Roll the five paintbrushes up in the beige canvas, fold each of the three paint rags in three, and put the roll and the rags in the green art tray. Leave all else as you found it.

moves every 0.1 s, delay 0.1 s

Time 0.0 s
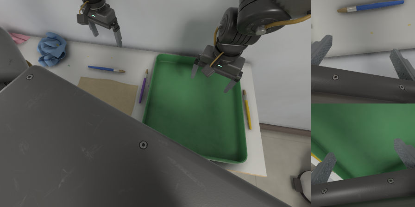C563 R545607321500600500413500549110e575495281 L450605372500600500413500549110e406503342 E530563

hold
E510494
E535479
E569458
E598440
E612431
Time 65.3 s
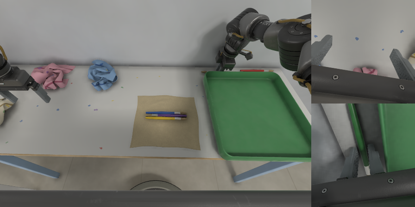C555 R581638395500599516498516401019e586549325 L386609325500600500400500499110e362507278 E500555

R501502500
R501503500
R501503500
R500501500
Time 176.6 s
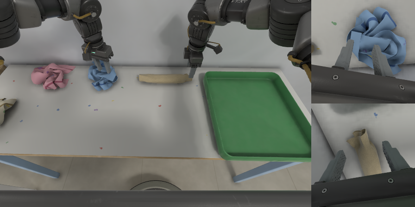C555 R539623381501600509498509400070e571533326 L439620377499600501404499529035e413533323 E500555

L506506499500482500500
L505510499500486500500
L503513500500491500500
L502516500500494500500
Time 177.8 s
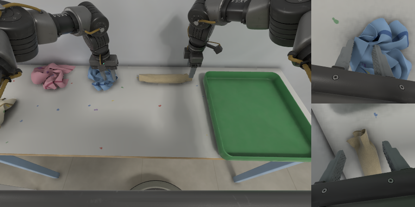C555 R539623381501600509498509400070e571533326 L442634377499600500400499501035e417544325 E500555

hold
hold
hold
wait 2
L500500500500500500495
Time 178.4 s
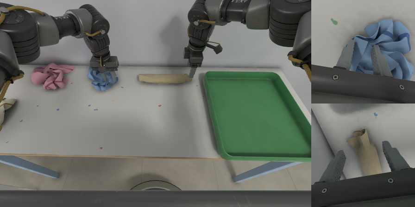C555 R539623381501600509498509400070e571533326 L442635377499600500400499501032e417545325 E500555

hold
hold
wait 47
L500500500500500500495
hold
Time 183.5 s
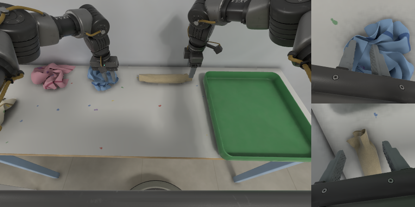C555 R539623381501600509498509400070e571533326 L442635377499600500400499501027e417545325 E500555

hold
L500500499500500500497
hold
hold
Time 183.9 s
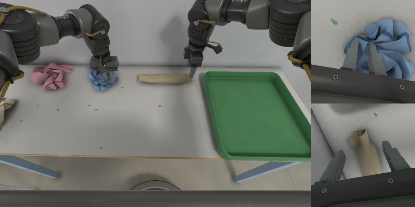C555 R539623381501600509498509400070e571533326 L442635376499600500400499501019e417545325 E500555

hold
L500500500500500499495
hold
L500500500500500500497
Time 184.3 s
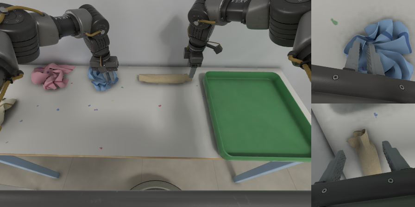C555 R539623381501600509498509400070e571533326 L442635377500600500400500501014e417545325 E500555

hold
hold
hold
L500500500500500500497
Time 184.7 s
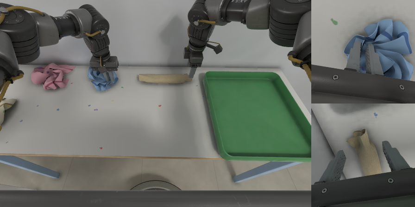C555 R539623381501600509498509400070e571533326 L442635377500600500400500501011e417545325 E500555

L500500500500500500497
L500500500500500500497
hold
L500500500500500500505
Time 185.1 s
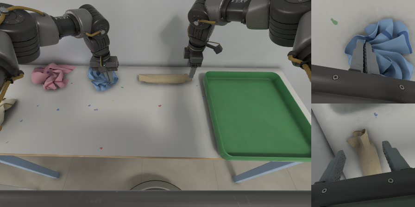C555 R539623381501600509498509400070e571533326 L442635377500600500400500501003e417545325 E500555

hold
L500500500500500500497
hold
hold
L500500499500500500504
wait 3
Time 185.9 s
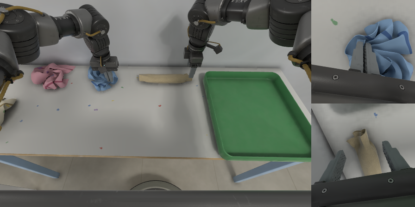C555 R539623381501600509498509400070e571533326 L442635376500600500400500501003e417545325 E500555

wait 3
R506495495500500500496 L500485498500505500500
R512490490 L500470495500510500500
R516486486 L500460494500513500500e489468495
R517486484500500501496 L500460492500513500500e491467494
R516487485e524485492 L499461493500513500500e495464494
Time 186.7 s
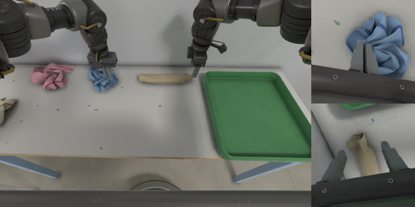C555 R544619377501600509498509400062e580529324 L442624375500600500401500514003e413535324 E500555

R516487487500500500496 L499462494500513500500e496464492
R515487486 L499462494500513500500
R516488485499500500496 L500462492500513500500
R515490481498500500500 L503461488501515498500
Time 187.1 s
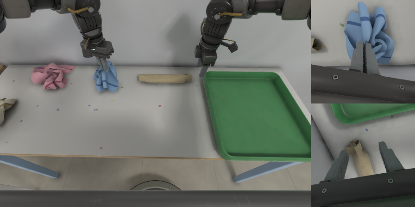C555 R549615373500600510498510400058e586524322 L442611373500600501404500529003e412524321 E500555

R515493477498500500496 L507459484503517495500
R514495473497500500500 L508458481504518493500
R515494472497500500496 L508458479504518493500
R515494473497500500500 L509458479504518493500e476475479
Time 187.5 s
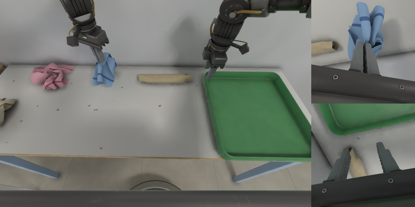C555 R556611363500600507498507400046e598521317 L444594366506600504414503551003e402512314 E500555

R515495474497500500496 L510459480504518493500e479476479
R515495474497500500500 L510459481504518493500e480478479
R515494473497500500496 L510459480504518493500e482481480
R514495473497500500500 L509459479504518493500e483482479
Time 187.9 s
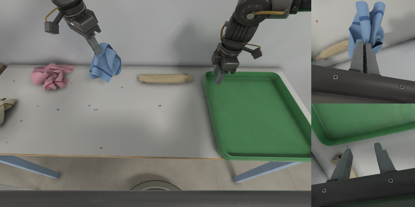C555 R562609353500600503498503400038e606519312 L448578358517598508430507571003e394503305 E500555

R514496474497500500496 L510459479505518493500
R510497483 L515463482506517494500
R504498493499500500496 L522467485507516495500
L526470487507515495500
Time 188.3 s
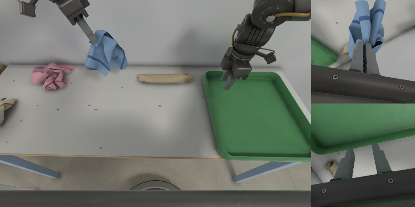C555 R566607345500600501498501400030e612518309 L453562351527596510449506586003e390497299 E500555

R500501501499500500496 L526471487507515495500
L525471487507515495500
R500500499500500500500 L526470486508515495500
L526470486508515495500e503487492
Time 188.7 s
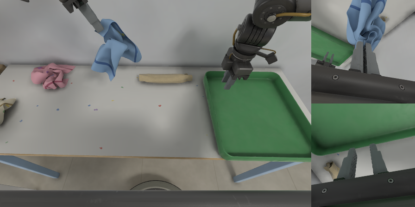C555 R566608345500600500498500400026e612518309 L462552346534593513465500594003e390494296 E500555

L526470485508515496500
L526470485507515496500
L526471486507514495500
L526471487507514495500
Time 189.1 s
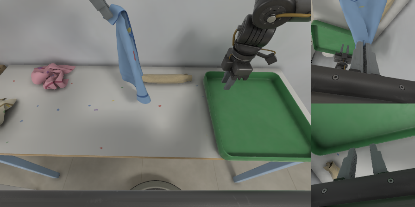C555 R566608345500600500498500400026e612518309 L472541341542590515484491598003e392489294 E500555

L524472487507514495500
L516481491505510497500
hold
hold
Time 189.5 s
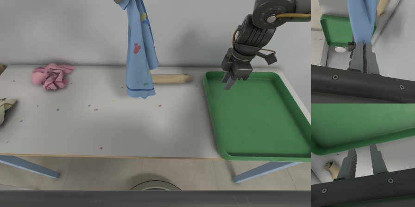C555 R566608345500600500498500400026e612518309 L481530336550586514501483599003e394487292 E500555

L499500500
hold
hold
hold
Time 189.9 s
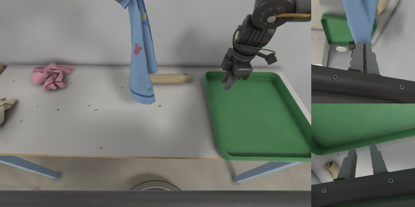C555 R566608344500600500498500400026e612518309 L481530336550585514501483598003e394487292 E500555

hold
hold
hold
hold
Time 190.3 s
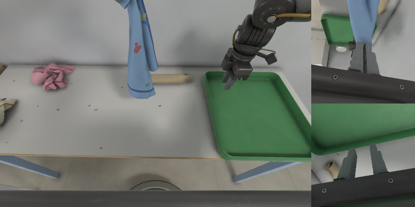C555 R566608344500600500498500400026e612518309 L481530336550586514501483598003e394487292 E500555

hold
hold
hold
hold
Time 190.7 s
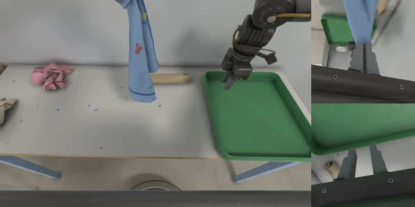C555 R566608345500600500498500400026e612518309 L481530336550586514501483598003e394487292 E500555

hold
hold
hold
hold
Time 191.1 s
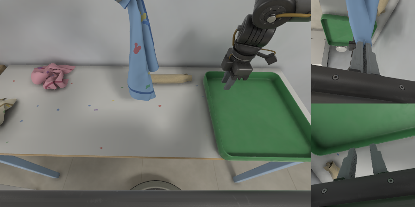C555 R566608344500600500498500400026e612518309 L481530336550586514501483598003e394487292 E500555

hold
hold
hold
hold
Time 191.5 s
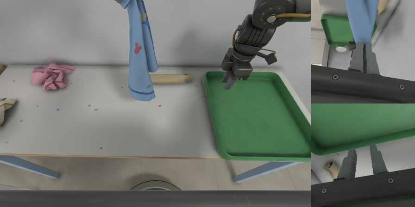C555 R566608344500600500498500400026e612518309 L481530336550586514501483598003e394487292 E500555

hold
hold
hold
hold
